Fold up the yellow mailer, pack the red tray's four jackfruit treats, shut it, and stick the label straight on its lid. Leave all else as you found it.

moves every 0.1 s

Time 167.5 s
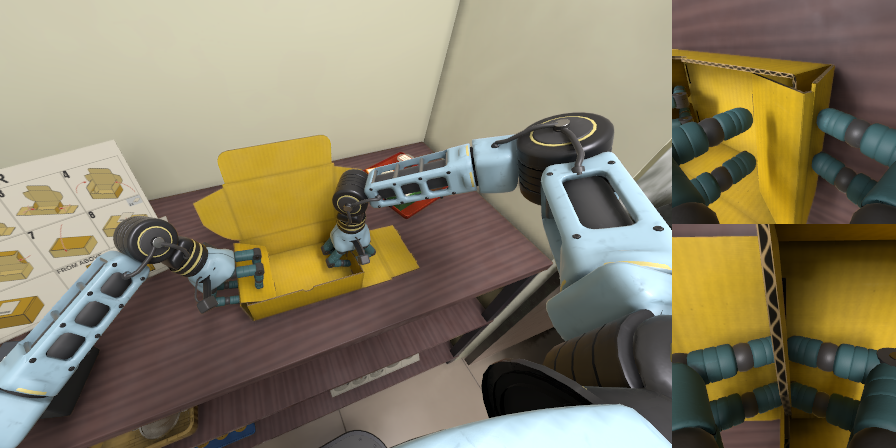C547 R511642348499600501405500468000t519494607i519507607m481507606r481494606e575553325 L460628324549586514419551471040t519528613i519472612m481472613r481528613e408594245

L493501527502500504500
L496501517
hold
L500500503
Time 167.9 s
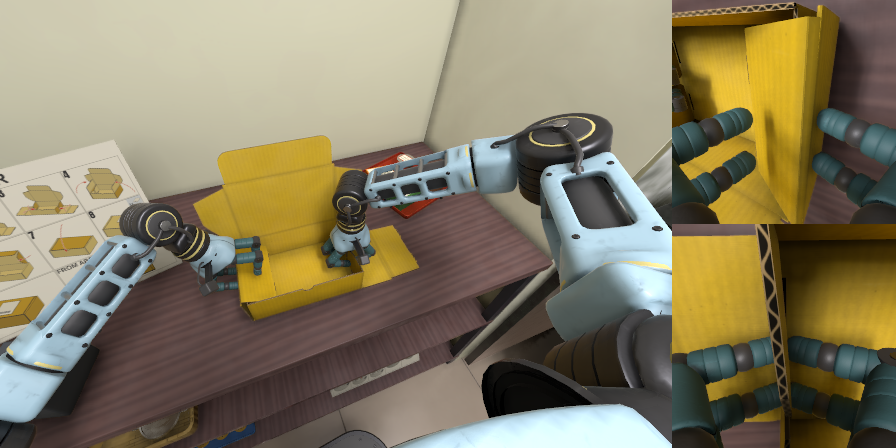C547 R511642349499600501405500468000t519494607i519507607m481507605r481494605e575553325 L458628331546587516417549472040t519528613i519472612m481472613r481528613e410591250

hold
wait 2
Lr500500499
L502501502
L502501503
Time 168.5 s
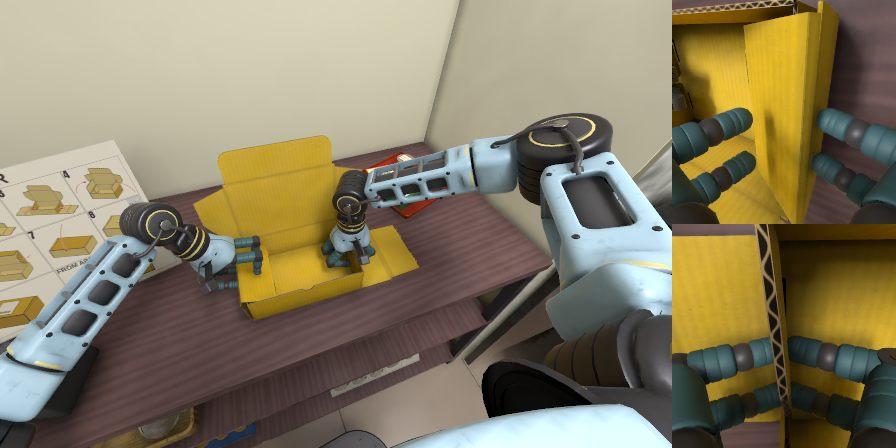C547 R511642349499600501405500468000t519494607i519507607m481507605r481494605e575553325 L458628331546587516417549472040t519528613i519472612m481472613r481528612e410591250

hold
hold
Lr500501500
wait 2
R503511499
Rt500503499i500493497m500494499r500505499
R503512499i500494498m500495499r500504499
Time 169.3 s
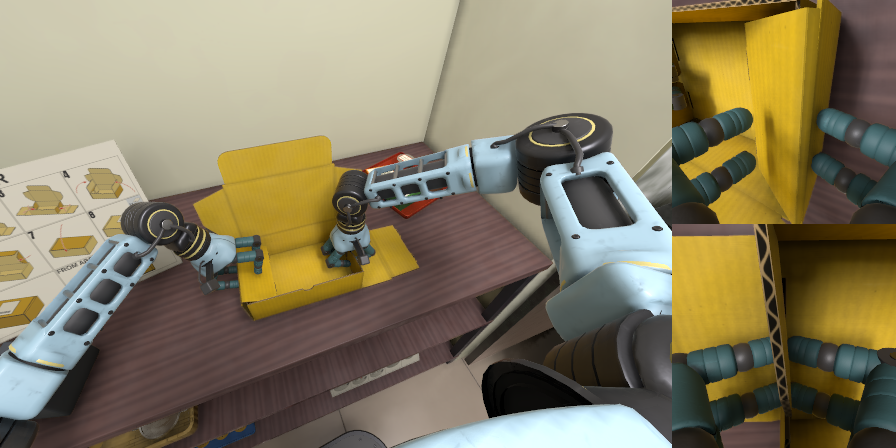C547 R511642349499600501405500468000t519494607i519508607m481507605r481494605e575553325 L458629331546587516417549472040t519528613i519472612m481472613r481528612e411591251

R504513500m500495500r500503500
Rt500502500i500495499m500496500
L502500501
R503510498
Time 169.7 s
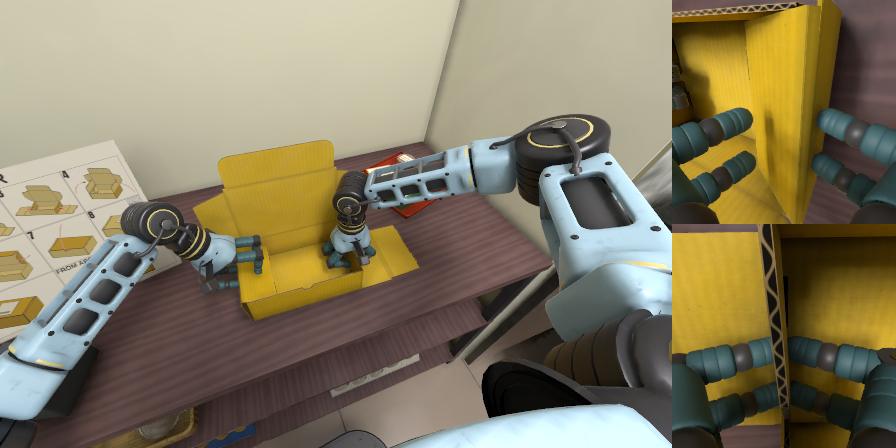C547 R511643349500600500405500468000t518494607i519507606m481508607r481494606e575553324 L458629331546587516417549472040t519528613i519472612m481472613r481528612e410591250

Ri500496499
Rr500503499
Lr500501501
hold
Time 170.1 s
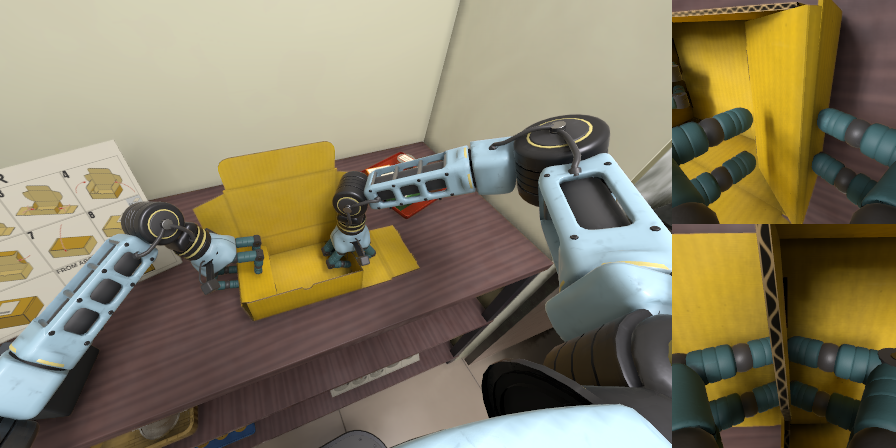C547 R511644348500600500405500468000t518494606i519508606m481508607r481494607e575553324 L458629331546587516417549472040t519528613i519472612m481472613r481528612e411591250

Rm500496499 Lt500499499
Ri500496500 L503504501499500504500r500501500
L505510502497500510500
L506518502496500514500
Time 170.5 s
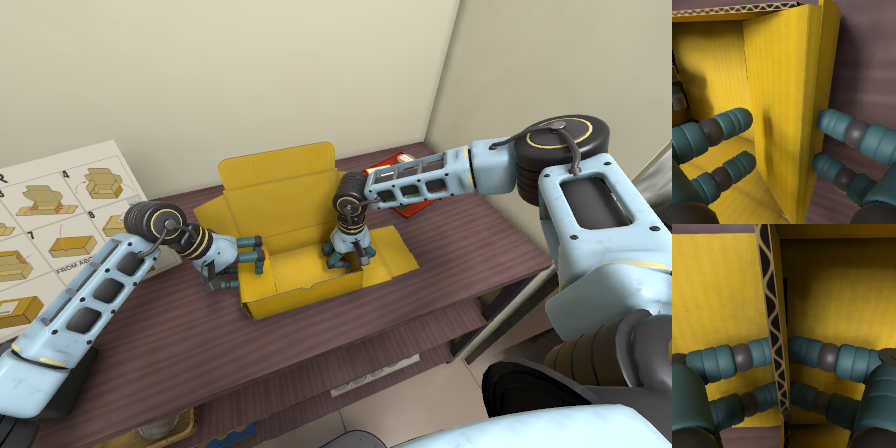C547 R511644349500600500405500468000t518494607i519508606m481508607r481494607e575553325 L458629331543589515416546472039t519527612i519472612m481472613r481528613e411591251

L506526502496500514500
L505527501496500511500i500502497m500503497
L503520501497500509500r500501500
L501512500498500508500i500499500r500500501
